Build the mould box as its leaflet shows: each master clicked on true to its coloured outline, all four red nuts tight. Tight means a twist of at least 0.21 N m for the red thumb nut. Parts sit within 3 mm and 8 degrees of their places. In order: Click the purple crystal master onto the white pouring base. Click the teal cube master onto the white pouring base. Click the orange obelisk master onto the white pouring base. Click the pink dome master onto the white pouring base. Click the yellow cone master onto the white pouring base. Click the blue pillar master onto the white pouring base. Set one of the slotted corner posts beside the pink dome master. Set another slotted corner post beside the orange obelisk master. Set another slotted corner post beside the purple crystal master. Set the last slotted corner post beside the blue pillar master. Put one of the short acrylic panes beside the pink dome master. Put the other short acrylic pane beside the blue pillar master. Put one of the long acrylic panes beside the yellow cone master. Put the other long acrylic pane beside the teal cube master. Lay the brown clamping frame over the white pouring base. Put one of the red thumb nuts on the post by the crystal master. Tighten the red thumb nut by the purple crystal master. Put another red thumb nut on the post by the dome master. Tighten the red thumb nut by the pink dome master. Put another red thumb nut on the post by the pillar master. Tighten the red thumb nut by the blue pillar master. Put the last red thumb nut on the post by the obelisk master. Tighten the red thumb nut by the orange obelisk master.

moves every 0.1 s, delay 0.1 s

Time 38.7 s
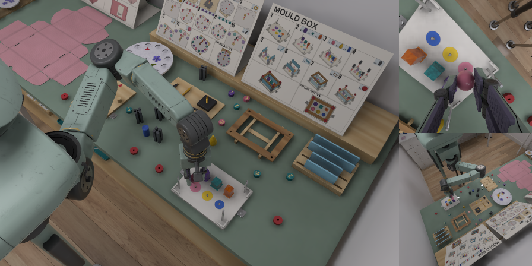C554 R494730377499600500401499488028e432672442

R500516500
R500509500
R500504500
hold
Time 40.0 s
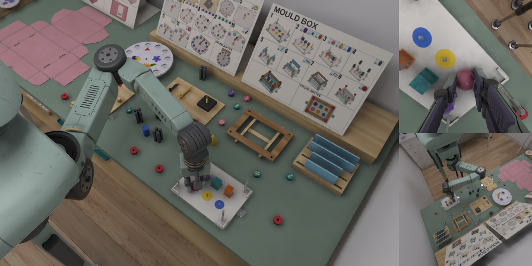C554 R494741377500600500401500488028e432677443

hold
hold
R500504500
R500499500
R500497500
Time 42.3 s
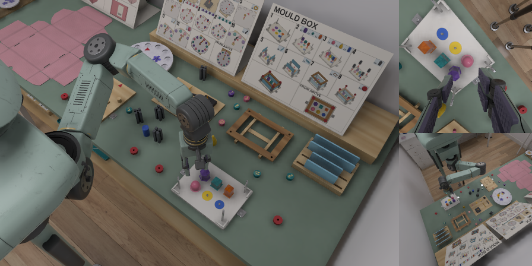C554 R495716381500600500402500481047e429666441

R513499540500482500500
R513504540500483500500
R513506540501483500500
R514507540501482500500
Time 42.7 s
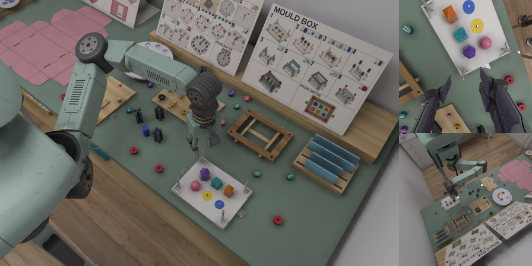C554 R501716398500600499410500457048e423666442

R514508539501482500500
R513512538501483500500
R511515536501483499500
R509516528500483499500
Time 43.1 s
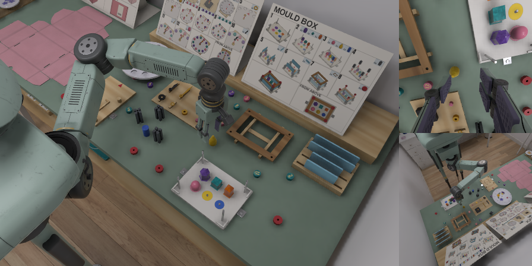C554 R506720415499600500424499434048e421667443

R506516519500484499500e500509502
R503518509501489500500e501509502
R501519502
R500513499
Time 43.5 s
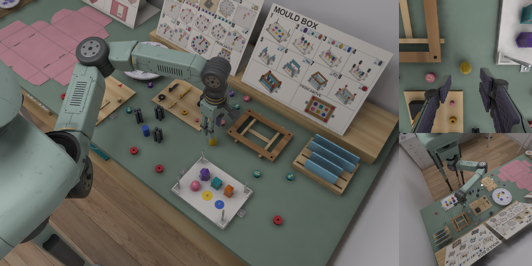C554 R508728422500600500438499421048e421671443

R500504500
hold
hold
R500512500
R500523500
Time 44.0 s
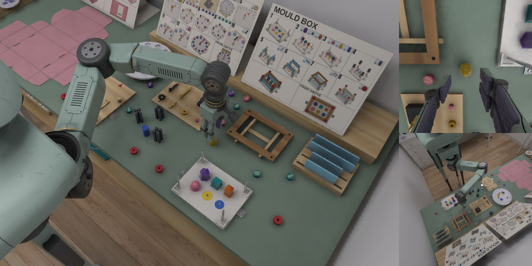C554 R509730422500600500438500421048e421672444

R500529499
R500526500
R500520500
R500513500
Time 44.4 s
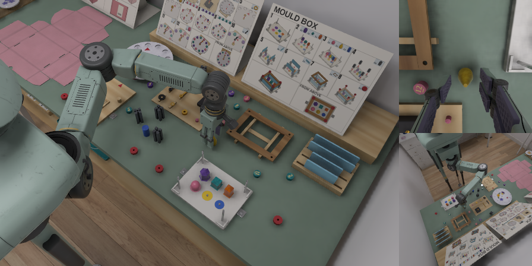C554 R509741422500600500438500421048e421677445

R500506500
hold
hold
R500500500500500500460
R500500500500500500460
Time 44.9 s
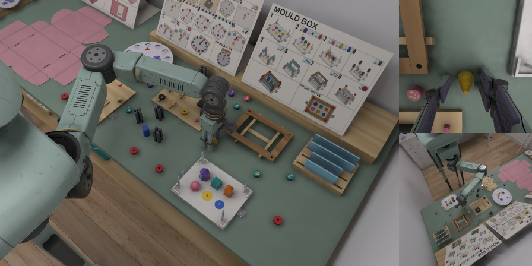C554 R509744422500600500438500421048e421679445

R500500500500500500460
R500500500500500500460
R500500500500500500464
hold
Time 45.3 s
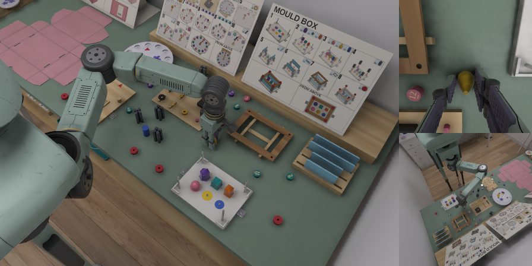C554 R509744422500600500438500421027e421679445

hold
hold
hold
hold
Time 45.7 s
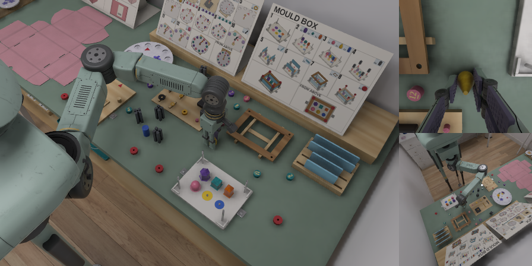C554 R509744422500600500438500421026e421679445

R500487500
R500474500
R500467500
R499467500
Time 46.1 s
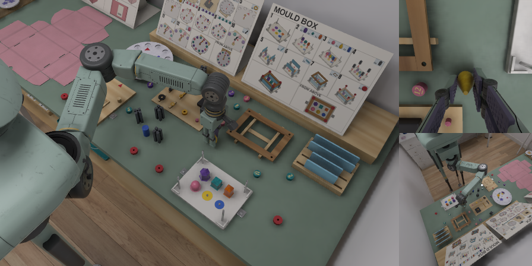C554 R509739422500600500438500421026e421676445

R500467500
R500468497500499500500
R499472485500493500500
R497479472500486500500
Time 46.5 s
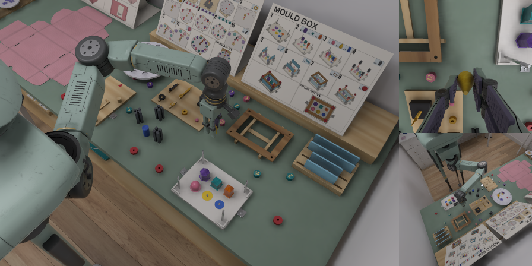C554 R508725421500600500439500421026e421669443

R496486462500483500500
R496493457499482500500
R496498457499483500500
R495500457500483501500
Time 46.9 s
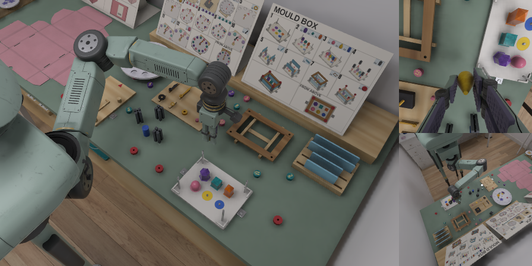C554 R507718407501600500458501409026e423662441

R495500457499483500500e517495495
R496500457499482500500e521506498
R496502458499483500500e522503496
R496505458500483500500e523496493
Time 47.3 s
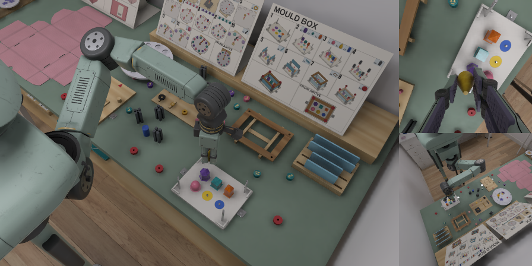C554 R505718388500600500483500401026e431660439

R496511460500482500500e525505495
R496519466499483500500e524513497
R498528480499490500500e517515499
R499532493
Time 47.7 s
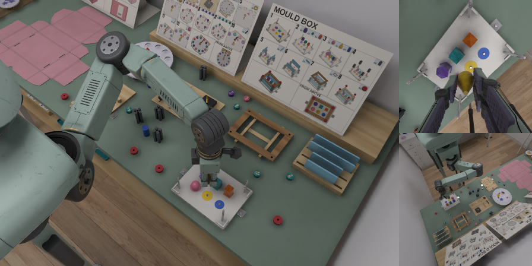C554 R504723371500600500509500400026e441661436

R500530499
R500525500
R500516500
R500509501
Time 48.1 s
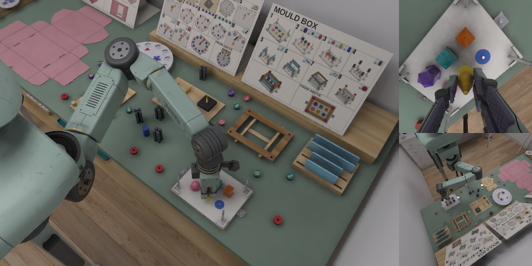C554 R503735369500600500511500401026e444667437

R500504500
hold
R500500500
hold
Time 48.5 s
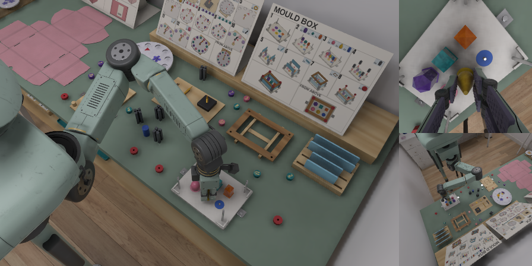C554 R503738369500600500511500401026e444668437

hold
R500503500
R500506500
R499508500
R499509500
R500511500
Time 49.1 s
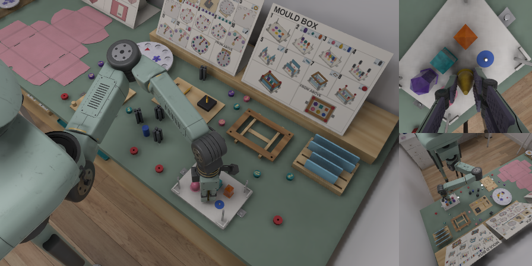C554 R503740369500600500511500401026e445669437

R501510500
R500510500
hold
hold
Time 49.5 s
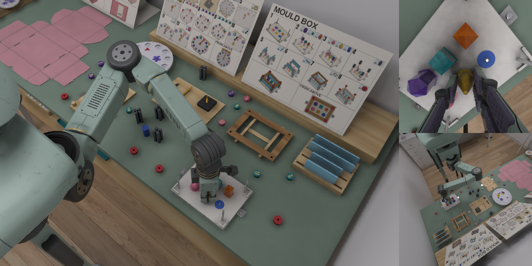C554 R503741369500600500511500401026e445669437

R500504500
R500499500
R500497500
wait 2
R500499500
R500500500500500500510
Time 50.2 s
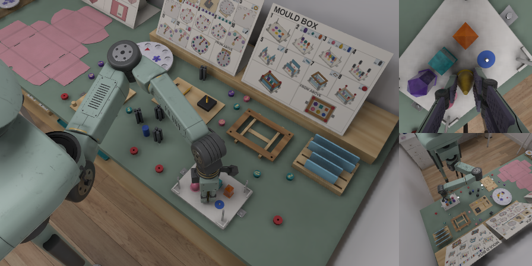C554 R503741369500600500511500401026e445669437

R500500500500500500509
R500501500
hold
hold
